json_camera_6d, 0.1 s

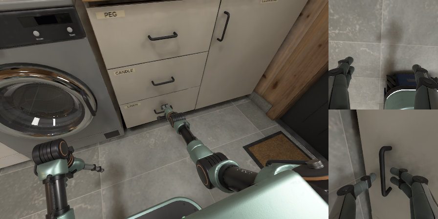R 3 15 962, -28 -17 94, -21 -95 -23, 30, tips 0 -24 145, 12 23 147, -12 23 147. L -353 290 619, 0 67 74, 94 -25 23, 126, tips 0 75 145, 12 -74 147, -12 -74 147. Base. Head -20 48. Camera 949, 0 -67 -74
{"right": {"position": [0.003, 0.015, 0.962], "rotation": [-0.938, 0.260, -0.230, -0.205, -0.950, -0.234], "gripper": 0.030, "thumb": [0.000, -0.024, 0.145], "index": [0.012, 0.023, 0.147], "middle": [-0.012, 0.023, 0.147]}, "left": {"position": [-0.353, 0.290, 0.619], "rotation": [-0.341, -0.699, 0.629, 0.940, -0.253, 0.229], "gripper": 0.126, "thumb": [0.000, 0.075, 0.145], "index": [0.012, -0.074, 0.147], "middle": [-0.012, -0.074, 0.147]}, "base": [0.000, 0.000, 0.000], "head": [-0.348, 0.838]}

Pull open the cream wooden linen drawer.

{"right": {"position": [0.002, 0.014, 0.967], "rotation": [-0.938, 0.259, -0.230, -0.205, -0.950, -0.234], "gripper": 0.031, "thumb": [0.000, -0.024, 0.145], "index": [0.012, 0.024, 0.147], "middle": [-0.012, 0.024, 0.147]}, "left": {"position": [-0.353, 0.290, 0.618], "rotation": [-0.341, -0.699, 0.628, 0.940, -0.252, 0.229], "gripper": 0.126, "thumb": [0.000, 0.075, 0.145], "index": [0.012, -0.074, 0.147], "middle": [-0.012, -0.074, 0.147]}, "base": [0.000, 0.000, 0.000], "head": [-0.348, 0.837]}
